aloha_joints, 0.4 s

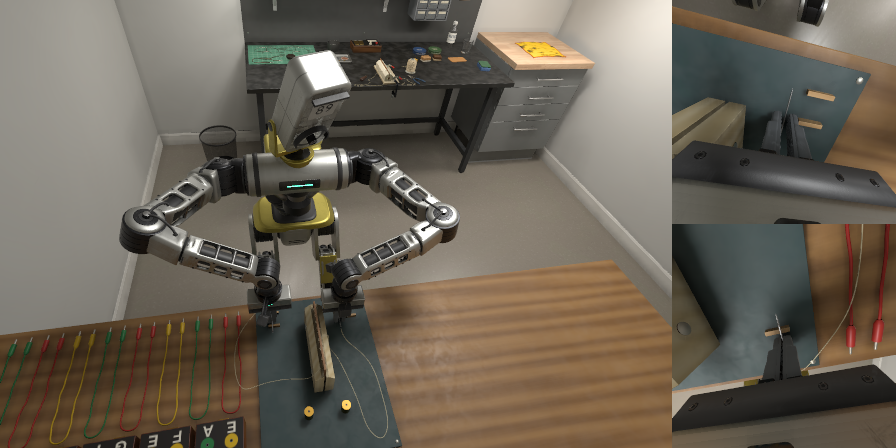R joints 107 34 -119 116 -85 67 79, 377 -117 868, 1 0 -100, -1 -100 0, 1. L joints 93 28 -103 106 -90 78 -104, 402 73 861, 0 -1 -100, 2 100 -1, 10. Torso joints 365. Base. Camera 915 -106 1808, -67 19 -72, 20 98 7
[1.621, 0.496, -1.794, 1.847, -1.577, 1.356, -1.820, 0.09, 1.874, 0.586, -2.071, 2.023, -1.484, 1.168, 1.372, 0.01, 0.365, 0.000, 0.000, 0.000]

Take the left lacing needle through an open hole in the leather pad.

[1.619, 0.496, -1.795, 1.845, -1.578, 1.354, -1.822, 0.00, 1.874, 0.586, -2.071, 2.023, -1.483, 1.169, 1.372, 0.12, 0.365, 0.000, 0.000, 0.000]
